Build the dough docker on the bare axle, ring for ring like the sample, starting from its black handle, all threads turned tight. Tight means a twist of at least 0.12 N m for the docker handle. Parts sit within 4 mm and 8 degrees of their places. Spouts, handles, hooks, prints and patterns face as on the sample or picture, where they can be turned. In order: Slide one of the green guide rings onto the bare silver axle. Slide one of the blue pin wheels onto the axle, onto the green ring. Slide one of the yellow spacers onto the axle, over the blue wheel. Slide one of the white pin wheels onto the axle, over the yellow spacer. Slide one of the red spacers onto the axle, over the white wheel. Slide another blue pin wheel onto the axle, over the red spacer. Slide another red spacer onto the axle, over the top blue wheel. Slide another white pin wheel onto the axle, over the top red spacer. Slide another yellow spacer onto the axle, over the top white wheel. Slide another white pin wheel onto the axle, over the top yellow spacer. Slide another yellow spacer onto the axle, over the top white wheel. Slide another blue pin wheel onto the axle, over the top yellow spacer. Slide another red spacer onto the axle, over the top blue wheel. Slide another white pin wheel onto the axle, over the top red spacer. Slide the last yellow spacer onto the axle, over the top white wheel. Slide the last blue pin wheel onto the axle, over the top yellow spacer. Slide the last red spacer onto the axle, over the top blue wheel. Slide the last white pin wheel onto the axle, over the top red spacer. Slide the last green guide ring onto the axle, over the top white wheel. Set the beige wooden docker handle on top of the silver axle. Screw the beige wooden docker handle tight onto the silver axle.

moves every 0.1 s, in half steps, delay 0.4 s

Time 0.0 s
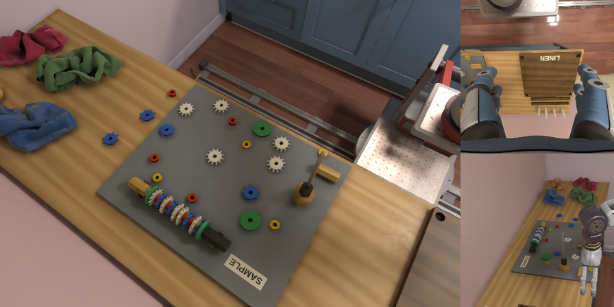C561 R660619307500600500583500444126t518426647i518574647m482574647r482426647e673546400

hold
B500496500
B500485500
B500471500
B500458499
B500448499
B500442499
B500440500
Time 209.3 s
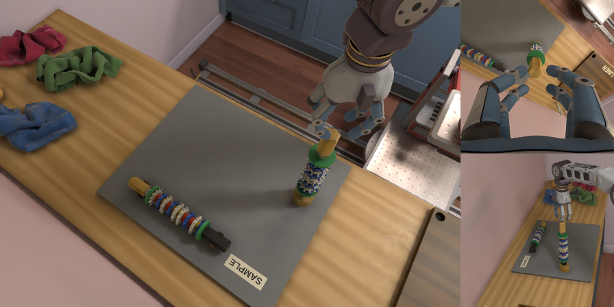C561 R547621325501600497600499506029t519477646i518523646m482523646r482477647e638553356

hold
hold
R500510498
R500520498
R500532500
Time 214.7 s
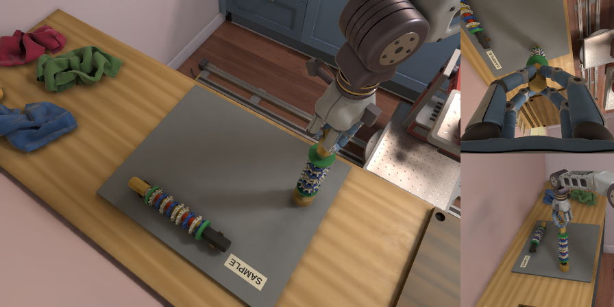C561 R547633325500600500582500557003t519492645i518511645m482507646r482494646e636554354

Ri501492497m501486493r501510496
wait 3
R500498500502496500500t499505498i501496498m501492496r501506497
R500498500502492500500t500501500i500499500m500499500r500501500
Rt500499500i500501500m500501500r500499500
hold
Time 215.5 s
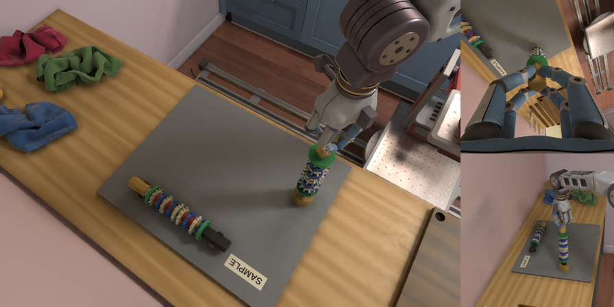C561 R547633325500600500588500547004t519491646i518511645m482507646r482494646e636554354

Rt500499500i500501500m500501500r500499500
R500498500500496500500t500499500m500501500r500499500
R500498500500472500500t499495500i500505500m500505500r500495500
R500500500500444500500t499489500i500510500m500512500r500486500
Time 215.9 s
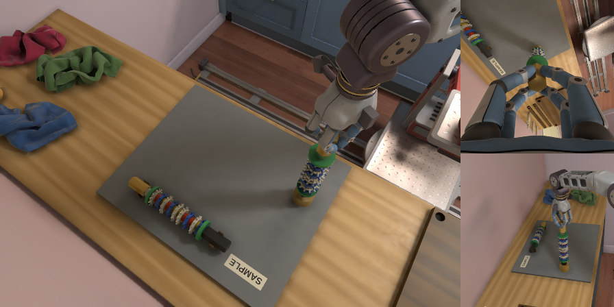C561 R547632325500600500587500550006t519490646i518513646m482508646r482493646e636554354

R500500500500418500500t499486500i500514500m500516500r500482500
R500500500500400500500t499492500i500509500m500511500r500488500
R500500500500394500500t500498500i500503500m500505500r500496500
R500500500500392500500i500498500
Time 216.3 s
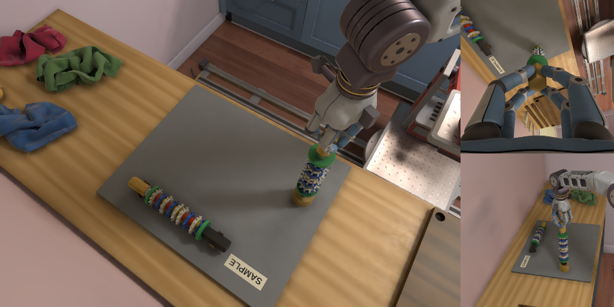C561 R547632325500600500578500562012t519487646i518515646m482511646r482490646e636554354

R500500500500390500500i500497500
R500500500500390500500i500497501m500499501
R500500500500390500500
R500500500500390500500
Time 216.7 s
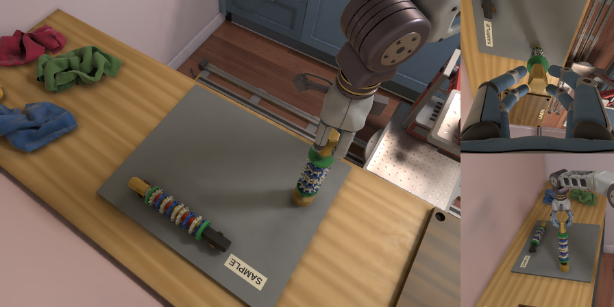C561 R546632325500600500526500597032t518477646i518526646m482523646r482476646e636554354

R500500500500390500500
R500500500500392500500
R500500500502392500500
R500500500502390500500
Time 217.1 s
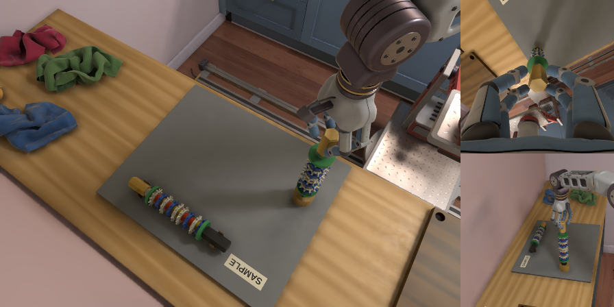C561 R546632325500600500446500584028t519478646i518523647m482523647r482478646e636554354

R500500500500390500500
R500500502500390500500
R500500500500390500500
R500500500500392500500
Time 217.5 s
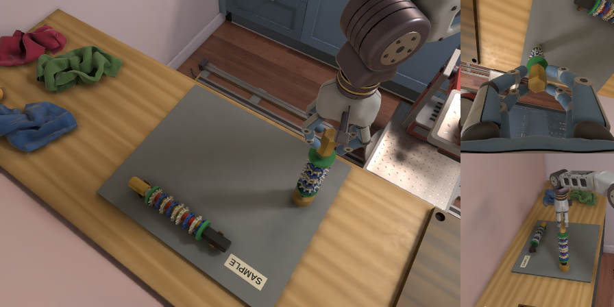C561 R546632325500600500402500518028t519478646i518522647m482522647r482478646e636554354

R500500500502392500500
R500500500502390500500
R500500500500390500500
R500500500500390498500
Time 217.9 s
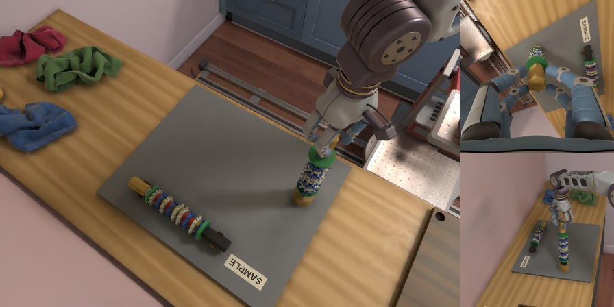C561 R547632325500600500420500440028t519478646i518522647m482522647r482478646e636554354

R500500500502390500500
R500500500502390500500
R500500500500392500500
R500502500500392500500
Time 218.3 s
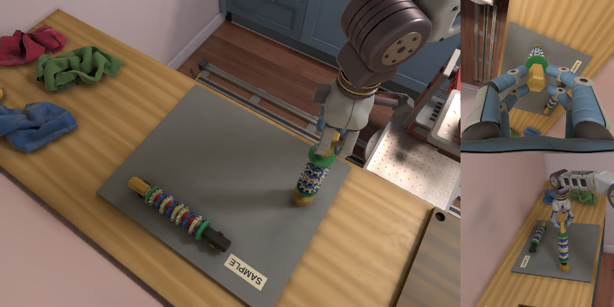C561 R547632325500600500500500400028t519478646i518522647m482522647r482478646e636554354

R500500500500390500500
R500498500502392500500
R500500500502408500500
R500500500500430500500i500498500m500497500r500501501
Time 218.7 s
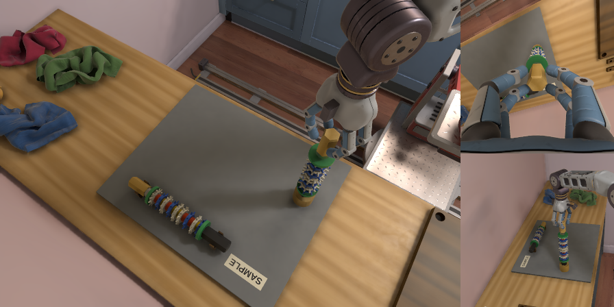C561 R546632325500600500566500425028t519478646i518522647m482522647r482478646e636554354

R500500500500456500500t500504501i500495500m500494500r500504501
R500500500500480500500i500495500r500505500
R500500500500494500500t500504501i500495500m500494500r500506500
R500500500500498500500t500506500i500495500m500494500r500506500
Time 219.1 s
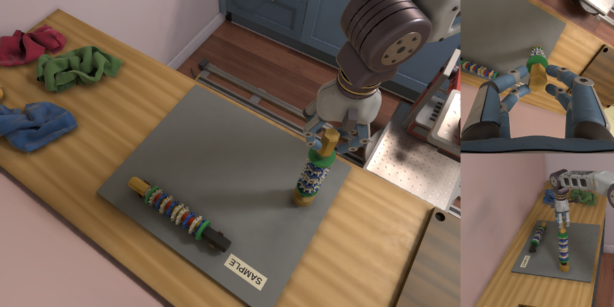C561 R547632325500600500600500493028t519478646i518522647m482522647r482478646e636554354

Rt500506500i500495500m500494500r500506500
Rt500507500i500494500m500494500r500506500
Rt500504500i500499500m500498500r500506500
Rt500504498i500494497m500493497r500506497
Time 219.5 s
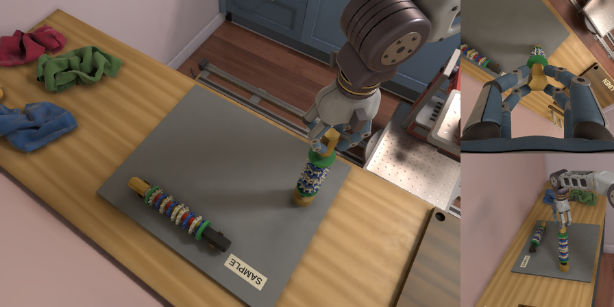C561 R546632325500600500599500514019t519481647i518517647m482516647r482482647e636554354

Rt500509495i500486494m500485493r500513494
Rt500514493i500478490m500478489r500519490
Ri500479490
Rm500482491
Rm500485493r500510496
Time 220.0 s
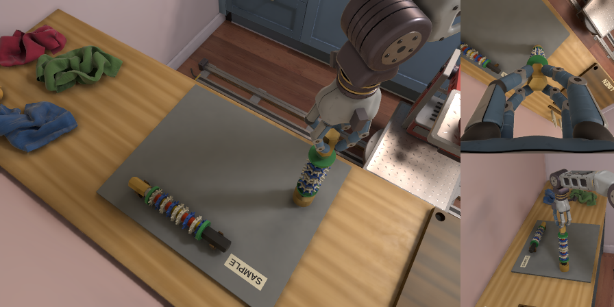C561 R547632325500600500599500514011t519487648i518515647m482513648r482487648e636554354

R500498500500510500500
R500498500500534500500
R500498500498560500500
R500498500498584500500
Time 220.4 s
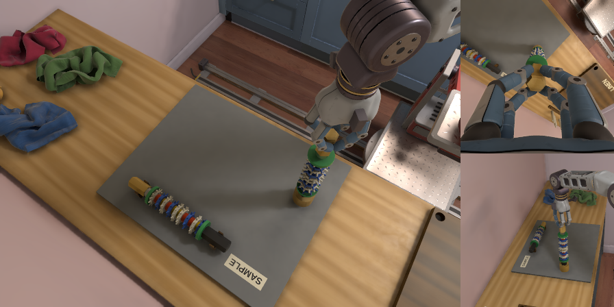C561 R547632325500600500599500514008t520488646i518512646m482508645r482493644e636554354

R500498500500598500500t498510496i500486494m500491496r500506498
R500498500500602500500t498511495i500485493m500490495r500506497
R500498500498604500500t498513494i500483492m500488493r500509496
R500500500498604500500t499514493i500481491m500485492r501511495
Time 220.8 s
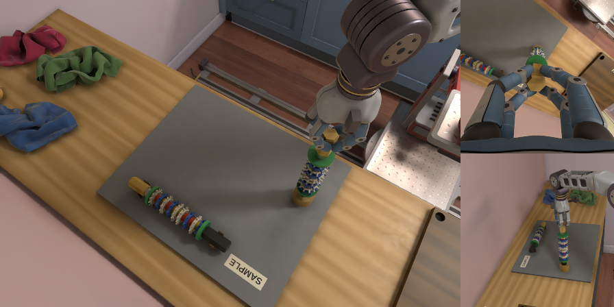C561 R547632325500600500599500490008t520488646i518512646m482507646r482493645e636554354

R500500500500604500500
R500498500500604500500r501510496
R500498500500604500500
R500498500500604500500
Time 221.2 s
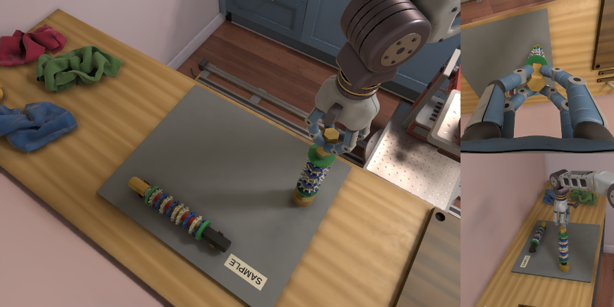C561 R547632325500600500565500424008t519487647i518512646m482508646r482493645e636554354

R500498500498602500500
R500498500498602501500
R500498500500604502500
R500498500500604500500
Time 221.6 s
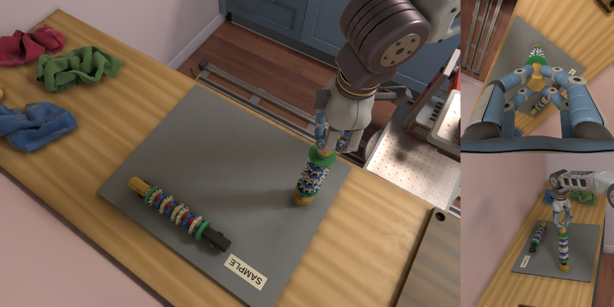C561 R547632325500600500493500400008t520488646i518512646m482508646r482493645e636554354

R500498500500604500500
R500498500500604500500i501480491m501486493r501509496
R502498500500604500500
R500498500498604500500
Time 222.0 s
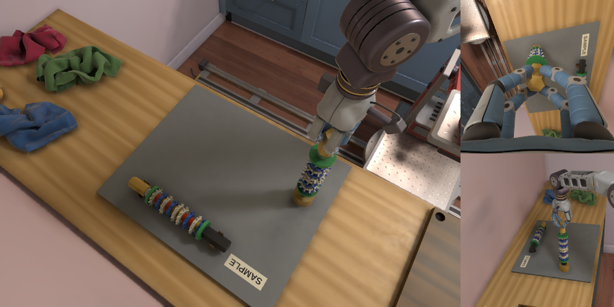C561 R546633325500600500425500434008t520488646i518512646m482508646r482493645e636554354

R500498500500604502500
R500500500500604502500i501480490m501486492r501509496
R502498500500604500500i501480490m501486492r501509496
R500498500500604500500t498514493i501480490m501486493r501508496
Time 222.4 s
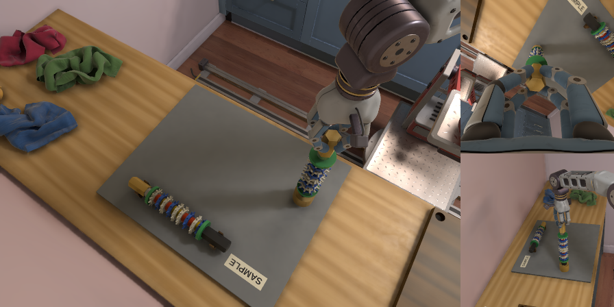C561 R547633325500600500401500516008t520488646i518512646m482508646r482493645e635554354

R500498500500602500500i501480490m501486493r501508496
R500498500500602500500i501480490m501486493r501508496
R500498500500604500500i501480490m501486493r501508496
R500498500500604500500i501480490m501486493r501508496
